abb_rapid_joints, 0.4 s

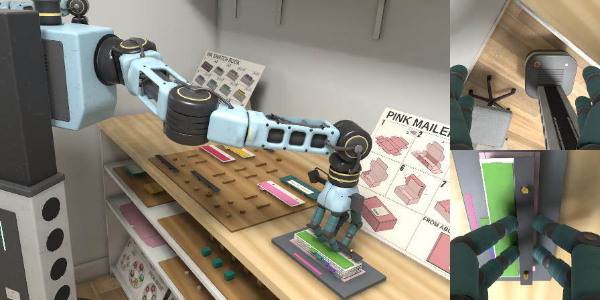R joints 105 133 -105 70 82 -83 -26, 37 -731 51, 0 1 -100, 82 -57 0, 13, tips 19 -14 130, 19 15 131, -19 15 131, -19 -14 131. L joints 108 60 -93 115 -76 97 -34, 415 222 237, 0 0 -100, 0 -100 0, 112, tips 19 66 131, 19 -66 131, -19 -66 131, -19 66 131. Torso joints 675. Base. Camera -759 -801 538, 86 35 -36, 39 -92 4
T_ROB_R: MoveAbsJ [105.2,132.7,-105.0,70.1,82.0,-83.3,-25.8], vmax, fine, tool0;
T_ROB_R: g_MoveTo 12.9;
T_ROB_R: Set_thumb [18.6,-14.1,130.3];
T_ROB_R: Set_index [18.6,15.0,130.7];
T_ROB_R: Set_middle [-18.6,15.4,131.3];
T_ROB_R: Set_ring [-18.6,-13.7,130.6];
T_ROB_L: MoveAbsJ [108.1,59.6,-93.1,115.4,-76.2,97.4,-33.6], vmax, fine, tool0;
T_ROB_L: g_MoveTo 111.7;
T_ROB_L: Set_thumb [18.6,66.1,131.0];
T_ROB_L: Set_index [18.6,-66.1,131.0];
T_ROB_L: Set_middle [-18.6,-66.1,131.0];
T_ROB_L: Set_ring [-18.6,66.1,131.0];
Set_torso [674.6];
Set_base [0.0,0.0,0.0];

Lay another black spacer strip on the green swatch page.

T_ROB_R: MoveAbsJ [104.4,132.8,-103.6,70.7,82.1,-84.4,-25.5], vmax, fine, tool0;
T_ROB_R: g_MoveTo 29.1;
T_ROB_R: Set_thumb [18.6,-26.3,130.5];
T_ROB_R: Set_index [18.6,26.4,130.9];
T_ROB_R: Set_middle [-18.6,26.6,130.8];
T_ROB_R: Set_ring [-18.6,-26.5,130.9];
